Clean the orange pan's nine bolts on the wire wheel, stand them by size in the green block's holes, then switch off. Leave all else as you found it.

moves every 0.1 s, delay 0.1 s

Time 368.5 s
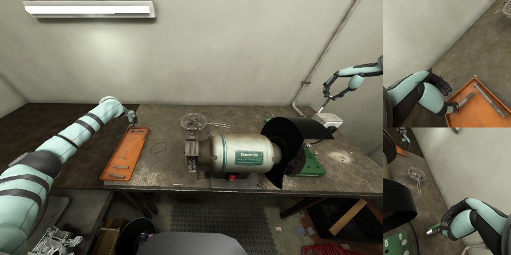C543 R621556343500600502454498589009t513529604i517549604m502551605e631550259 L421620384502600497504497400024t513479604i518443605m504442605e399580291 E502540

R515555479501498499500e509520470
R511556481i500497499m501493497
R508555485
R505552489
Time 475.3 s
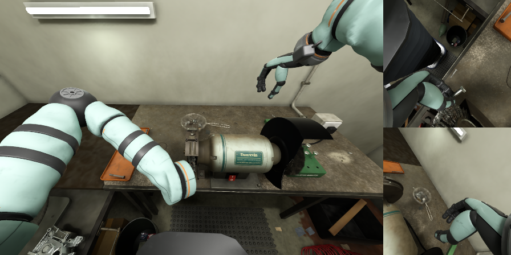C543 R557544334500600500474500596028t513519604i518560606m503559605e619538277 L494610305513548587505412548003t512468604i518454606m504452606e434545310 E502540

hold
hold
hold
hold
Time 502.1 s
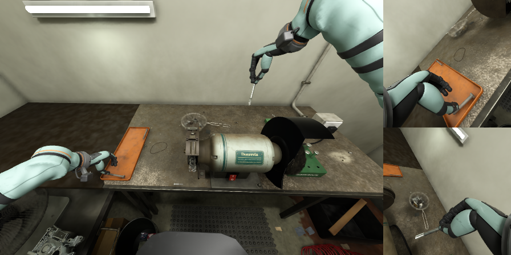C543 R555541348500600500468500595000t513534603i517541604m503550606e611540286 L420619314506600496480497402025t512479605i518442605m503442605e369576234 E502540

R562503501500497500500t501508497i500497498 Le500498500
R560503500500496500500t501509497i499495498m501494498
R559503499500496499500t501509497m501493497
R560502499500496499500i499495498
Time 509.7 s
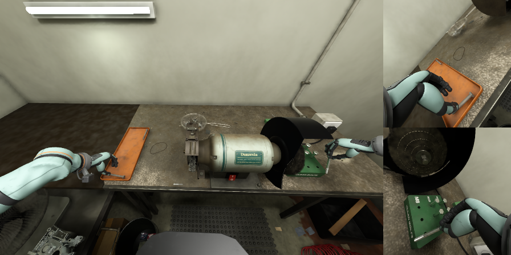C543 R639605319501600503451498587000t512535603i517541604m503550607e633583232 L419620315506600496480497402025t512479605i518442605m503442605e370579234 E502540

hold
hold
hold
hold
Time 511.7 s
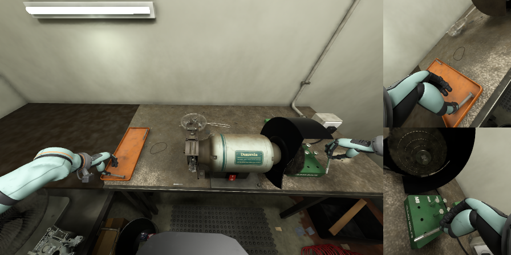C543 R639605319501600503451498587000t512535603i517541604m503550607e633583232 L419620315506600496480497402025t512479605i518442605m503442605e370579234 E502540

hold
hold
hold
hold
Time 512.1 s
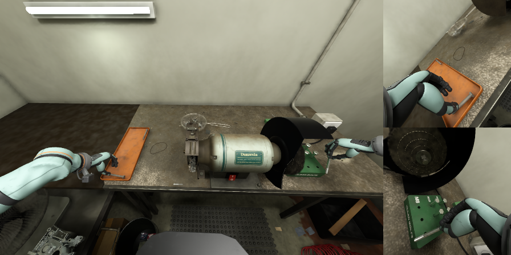C543 R639605319501600503451498587000t512535603i517541604m503550607e633583232 L419620315506600496480497402025t512479605i518442605m503442605e370579234 E502540

hold
hold
hold
hold
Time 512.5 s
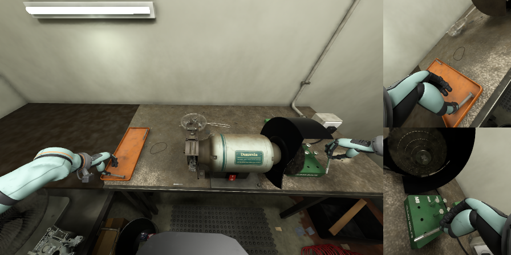C543 R639605319501600503451498587000t512535603i517541604m503550607e633583232 L419620315506600496480497402025t512479605i518442605m503442605e370579234 E502540

hold
hold
L501504500502500500500t501497500i500502500m500503500
L501509500503499500500i500501500m500501500
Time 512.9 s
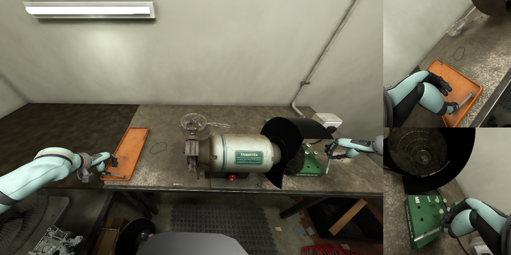C543 R639605319501600503451498587000t512535603i517541604m503550607e633583232 L419620315506600496480497402025t512479605i518442605m503442605e370579234 E502540

L501515501505499499500t501492498i500504499m500502499
L501519502506500499500t500499500i500501500m500501500
L500519501505500500500t500495499i500503500m500502500
L500517501504499500500t501492498i500505499m500504499
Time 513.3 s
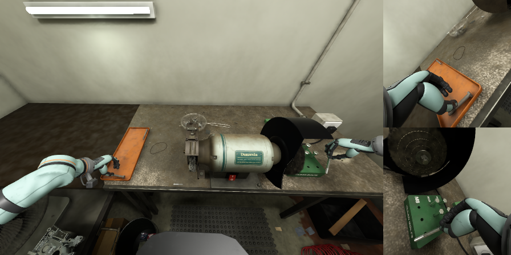C543 R639605319501600503451498587000t512535603i517541604m503550607e633583232 L420626316507600502481504402017t513474604i518445605m503444605e372585230 E502540

L501514501501499500500t500501500i500499500m501500500
L501511501498500500500i500499500m501500500
L501508502496501501500i500498501m500499501
L500507503495501501500
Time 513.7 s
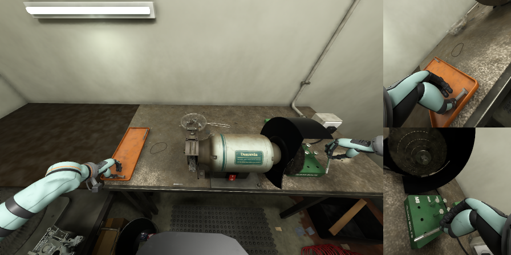C543 R639605319501600503451498587000t512535603i517541604m503550607e633583232 L420632316507600504481505402014t513473604i518446605m504446605e374590229 E502540

L500505503495500501500
L501503503496500501500
hold
L500503500499500500500
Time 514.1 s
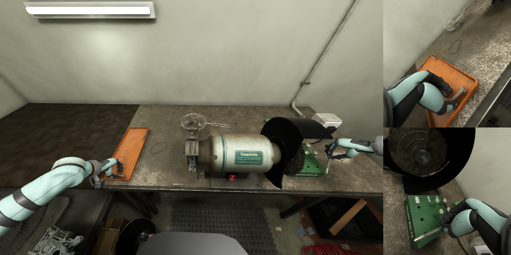C543 R639605319501600503451498587000t512535603i517541604m503550607e633583232 L420633317505600497481498402016t513475604i518446605m503447605e374589233 E502540

hold
Lm500497501
hold
hold
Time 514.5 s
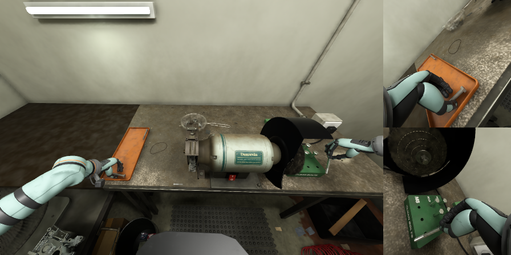C543 R639605319501600503451498587000t512535603i517541604m503550607e632583232 L420633317505600497481498402016t513475604i518446605m503447605e373589234 E502540

Lt500498500i500503500m500501501
Lt500496500i500504500m500503501
L500502500i500505500m500504501
Lt500497500i500505500m500504500
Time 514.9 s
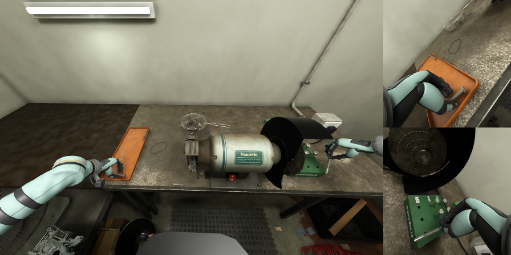C543 R639605319501600503451498587000t512535603i517541604m503550607e632583232 L420633317505600497481498402014t513474604i518448605m503448605e373589234 E502540

Lt500497500i500505500m500505500
Lt500497500i500505500m500505500
Lt500497500i500506500
Lt500499500i500502499m500499500
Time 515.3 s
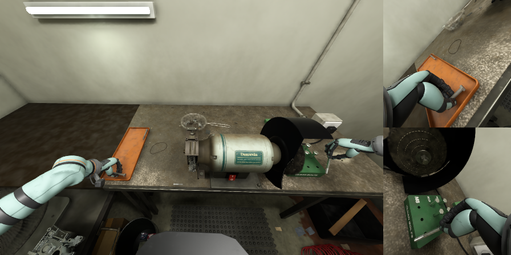C543 R639605319501600503451498587000t512535603i517541604m503550607e633583232 L420633317505600496481498402006t513471604i518453606m503453605e373589234 E502540

Lt500494498i499503498m500500499
Lt501491497i499504497m500501499
Lt501492497
Li500506498m500503499
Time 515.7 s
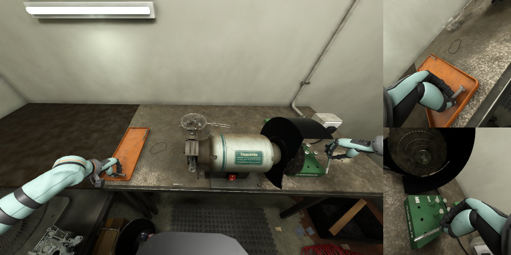C543 R639605319501600503451498587000t512535603i517541604m503550607e633583232 L420633317505600496481497402004t513470604i517454605m503453605e373589234 E502540

hold
hold
Lt500492498
hold
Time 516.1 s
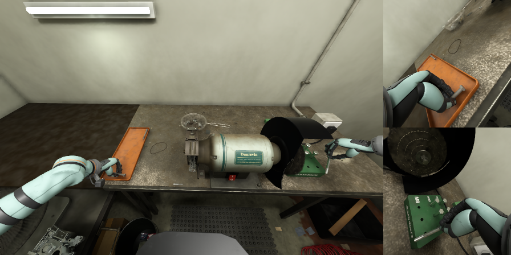C543 R639605319501600503451498587000t512535603i517541604m503550607e633583232 L420633317505600496481497402004t513470604i518455605m503454605e373589234 E502540

hold
L500499500
L501496500
L505493500500498498500
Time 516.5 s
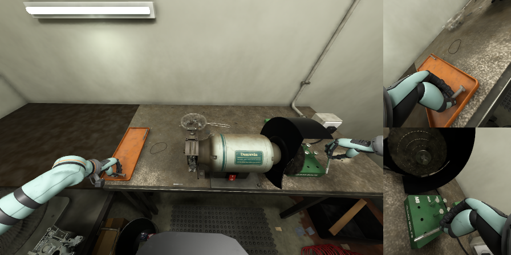C543 R639605319501600503451498587000t512535603i517541604m503550607e633583232 L420633317505600496481497402004t513470604i518455605m503454605e373589234 E502540

L509491500499495496500
L515494501499492493500
L518499501499490492500
L516503501500491493500
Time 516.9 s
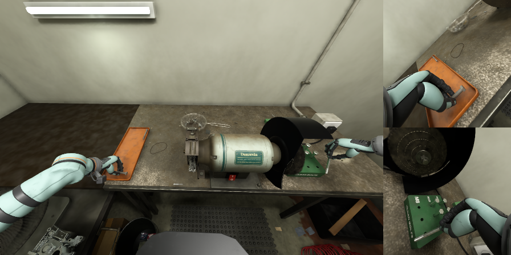C543 R639605319501600503451498587000t512535603i517541604m503550607e633583232 L424629317511599496487497401003t513470604i518455605m503454605e374589235 E502540

L511505501500495495500
L505506500500498498500
L501505500
hold
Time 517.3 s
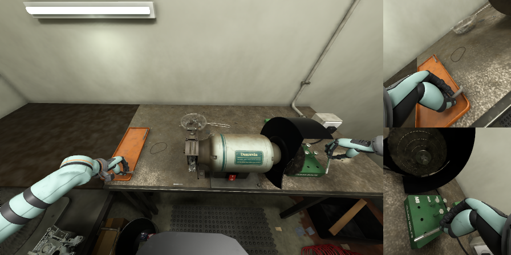C543 R639605319501600503451498587000t512535603i517541604m503550607e633583232 L429631318519598497496497400003t513470604i518455605m503454605e376594236 E502540

L500502499
hold
hold
hold
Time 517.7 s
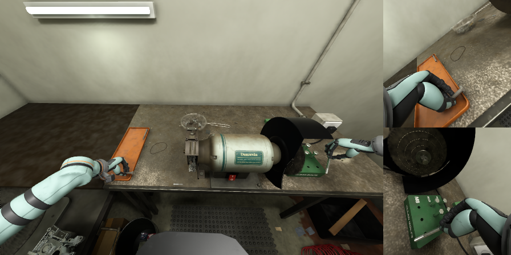C543 R639605319501600503451498587000t512535603i517541604m503550607e633583232 L429631317519598497496497400003t513470604i518455605m503454605e376594235 E502540

hold
L501502500t501495499i499503499m500502500
L501503500t500499500i500501500m500501500
Lt500501500i500499500m500499500
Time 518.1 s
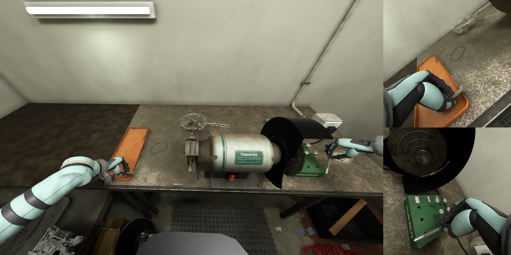C543 R639605319501600503451498587000t512535603i517541604m503550607e633583232 L429631317519598497496497400004t513470604i518455605m503454605e376594235 E502540

L500503500t500501500i500499500m500498500
Lt500502500i500498500m500497500
Lt500502500i500497500m500497500
Lt500502500
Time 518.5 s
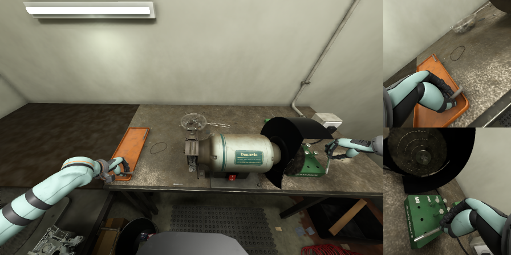C543 R639605319501600503451498587000t512535603i517541604m503550607e633583232 L429632317519598497496497400008t512472605i518453605m503452605e376594235 E502540

Li500496500m500497500
Lt501500500
hold
hold
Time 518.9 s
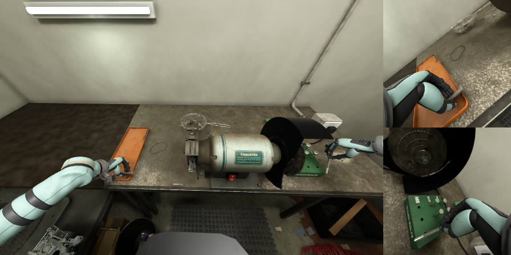C543 R639605319501600503451498587000t512535603i517541604m503550607e633583232 L429632317519598497496497400013t512474605i518449605m503449605e376594235 E502540

Li500499500
Lt500496500i500504500m500503500
Lt500494500i500505500m500505500
L500500500i500506500
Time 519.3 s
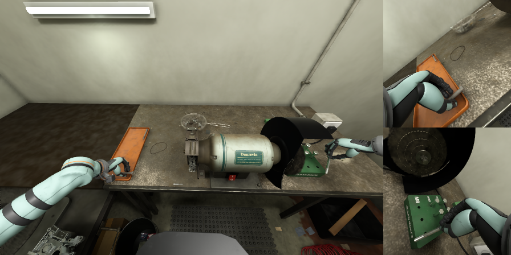C543 R639605319501600503451498587000t512535603i517541604m503550607e633583232 L429632317519598497496497400012t513473605i518449606m503448605e376594235 E502540

Lt500495500i500506500m500505500
Lt500498499i500502499m501501499
Lt500492497i499505497m501502498
Lt501487495i499507496m501503498
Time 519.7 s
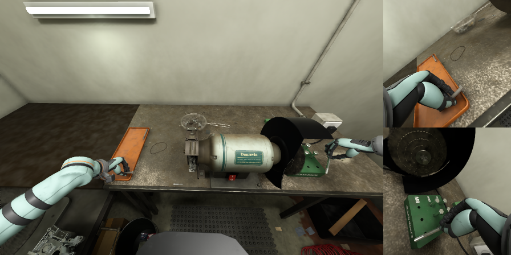C543 R639605319501600503451498587000t512535603i517541604m503550607e633583232 L429632318519598497496497400005t513470605i518453606m503453606e376594235 E502540

Lt501485494i499508496m500504498
hold
Lt501487495i499509497
Lm500505498
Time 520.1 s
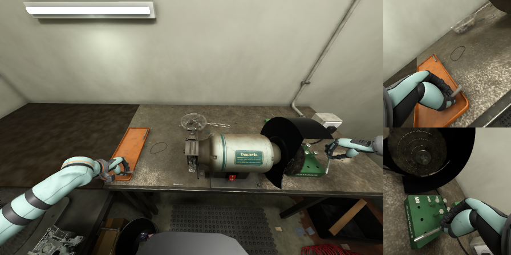C543 R639605319501600503451498587000t512535603i517541604m503550607e633583232 L429632318519598497496497400003t513468604i518453605m504452605e376594235 E502540

hold
hold
L500499500
L500495500
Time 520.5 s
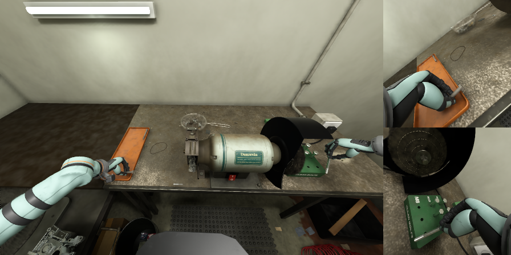C543 R639605319501600503451498587000t512535603i517541604m503550607e633583232 L429632317519598497496497400003t513468604i517453606m503452605e376594235 E502540

L501488500
L501483500
L500484500e494486506
L500488499
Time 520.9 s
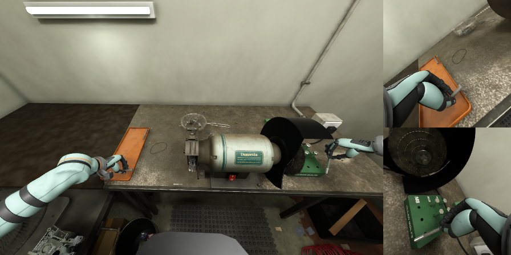C543 R639605319501600503451498587000t512535603i517541604m503550607e633583232 L429626318519598497496498400003t513468604i517453606m503452605e375591237 E502540

L500494499
hold
hold
hold
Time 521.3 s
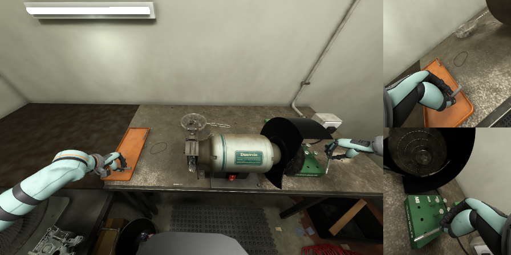C543 R639606319501600503451498587000t512535603i517541604m503550607e633583232 L429623317519598497496498400003t513468604i517453606m503452605e374589237 E502540

hold
hold
hold
hold
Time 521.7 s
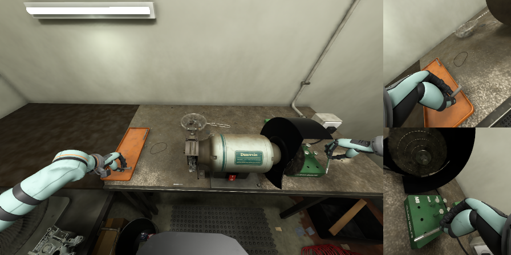C543 R639605319501600503451498587000t512535603i517541604m503550607e633583232 L429623317519598497496497400003t513468604i517453606m503452605e374589237 E502540

hold
hold
hold
hold
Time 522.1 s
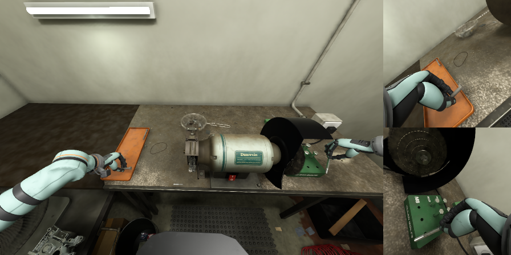C543 R639605319501600503451498587000t512535603i517541604m503550607e633583232 L429623317519598497496497400003t513468604i517453606m503452605e374589237 E502540

hold
hold
hold
hold
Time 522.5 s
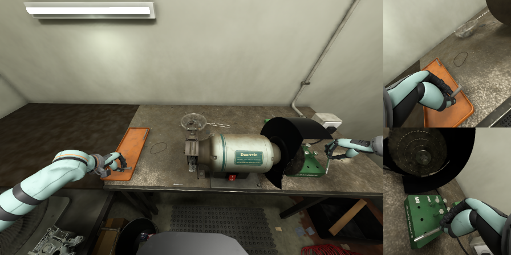C543 R639605319501600503451498587000t512535603i517541604m503550607e633583232 L429623317519598497496497400003t513468604i517453606m503452605e374589237 E502540

hold
L502500501500502500500
L505500501501506500500
L508499502501512501500
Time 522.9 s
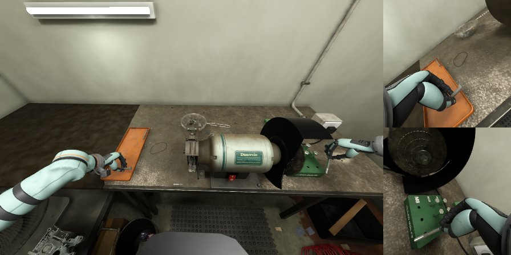C543 R639605319501600503451498587000t512535603i517541604m503550607e633583232 L429623318519598496495497400003t513468604i517453606m503452605e374589238 E502540

L511497502502517502500
L514496503503521502500t501488496i500510496
L516496503503524501500
L517496503503525501500e500494518
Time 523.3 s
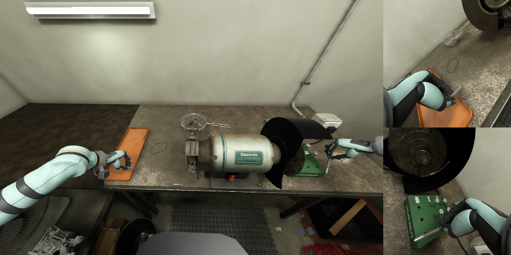C543 R639605319501600503451498587000t512535603i517541604m503550607e633583232 L434622318515599495471500404003t513468604i517453605m503452605e374588241 E502540

L517496503503525502500e502496520
L516496503503525502500e503495521
L517495503502525502500e504495523
L517496503502524502500
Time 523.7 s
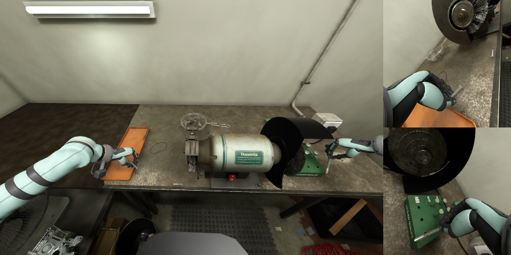C543 R639605319501600503451498587000t512535603i517541604m503550607e633583232 L441619320510599495437502422003t513469604i518453605m503453605e375587249 E502540

L516496503503525502500
L516496503503525502500
L517496503503525502500
L517496503503525501500
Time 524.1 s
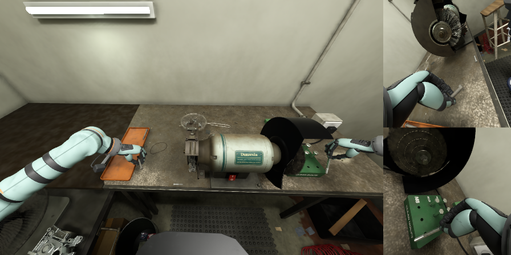C543 R639605319501600503451498587000t512535603i517541604m503550607e633583232 L448617321505600495413502451003t513469604i518453605m503453605e379588259 E502540

L516496502503524501500
L517496501503524503500
L516496500504524504500
L515497497505523505500
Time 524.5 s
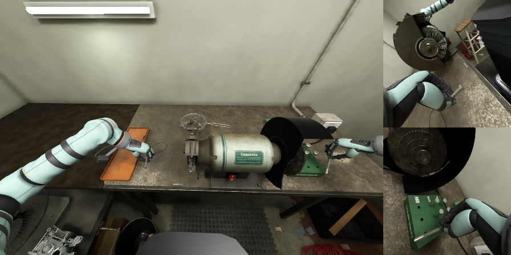C543 R639605319501600503451498587000t512535603i517541604m503550607e633583232 L455615322501600499401501487003t513469604i518453605m503453605e384588270 E502540

L515498494507522506500e512495520
L515499491509522507500
L514499489510522508500
L513499489510521508500
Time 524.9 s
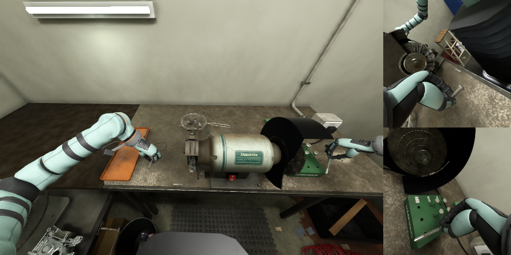C543 R639605319501600503451498587000t512535603i517541604m503550607e633583232 L462614320493599511403491522003t513469604i518453605m503453605e390587278 E502540

L514500488510521508500
L513501488510521508500
L513501488510521509500
L513500488510521509500e513492517
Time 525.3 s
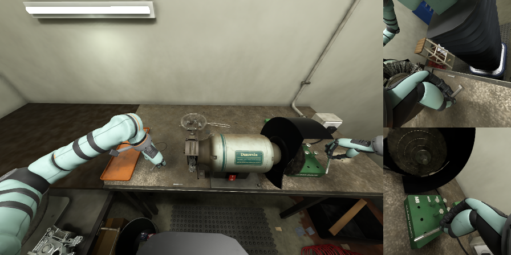C543 R639605319501600503451498587000t512535603i517541604m503550607e632583232 L467613316487595529417474549003t513469604i518453605m503453605e394586283 E502540

L513500489510521508500e514493516
L513501488510522508500e514491516
L512501488510522508500e514490516
L512500488510521508500e515489516
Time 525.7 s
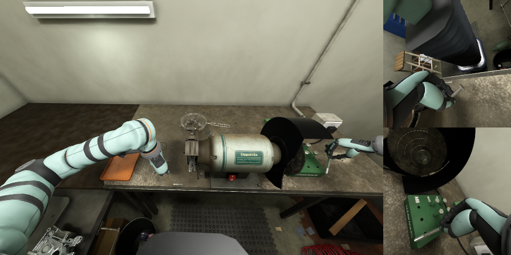C543 R639605319501600503451498587000t512535603i517541604m503550607e632583232 L473613312488587548441455567003t513469604i518453605m503453605e400585289 E502540

L512501489510521509500e516489516
L511501489510521509500e517488516
L511501488510521508500e517489515
L512501489510521508500e518488515
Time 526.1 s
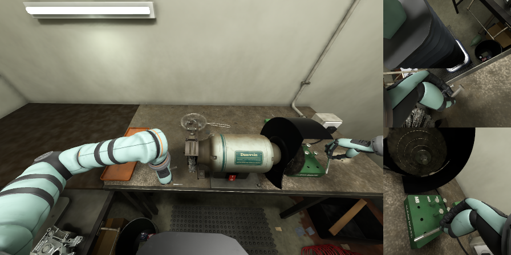C543 R639605319501600503451498587000t512535603i517541604m503550607e632583232 L478612307496577564472437573003t513469604i518453605m503452605e407584294 E502540

L512501490510520508500e519488515
L515501491511517507500
L518501492512513505500
L520501495513508502500
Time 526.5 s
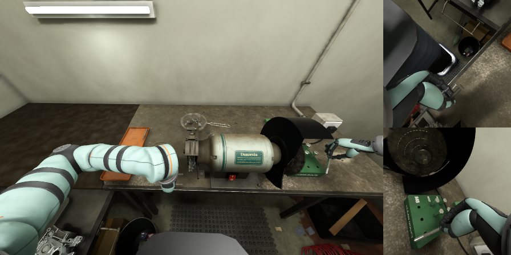C543 R639605319501600503451498587000t512535603i517541604m503550607e632583232 L484612304508565575501424565003t513469604i518453605m503452605e415582299 E502540

L520501498512504500500
L516501500510502499500
L512501501507500499500e515494506
L506500501504500499500
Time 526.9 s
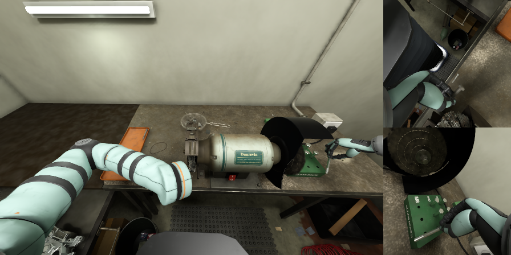C543 R639605319501600503451498587000t512535603i517541604m503550607e632583232 L493611303514551585507414550003t513469604i518453605m503452605e426581303 E502540

L502500501
hold
hold
hold
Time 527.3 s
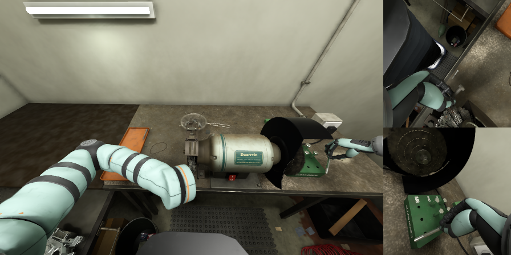C543 R639606319500600503451498587000t512535603i517541604m503550607e632583232 L495611304514548587507412547003t513469604i518453605m503452605e428583303 E502540

Lt502488496m500504499
hold
hold
L499502499
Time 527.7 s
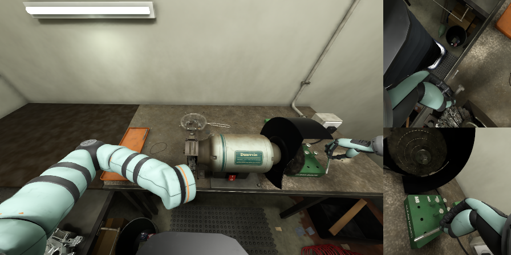C543 R639605319500600503451498587000t512535603i517541604m503550607e632583232 L495611304514548587507412547003t513469604i518453605m503452605e428583303 E502540

hold
hold
hold
hold
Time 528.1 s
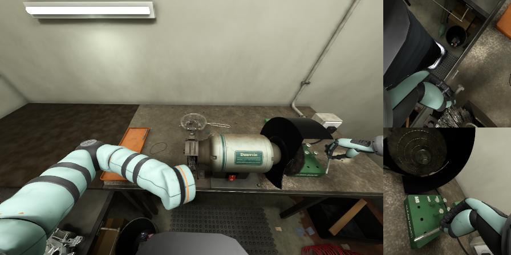C543 R639605319501600503451498587000t512535603i517541604m503550607e632583232 L495611303514548587507412547003t513469604i518453605m503453606e427583303 E502540

hold
hold
hold
hold
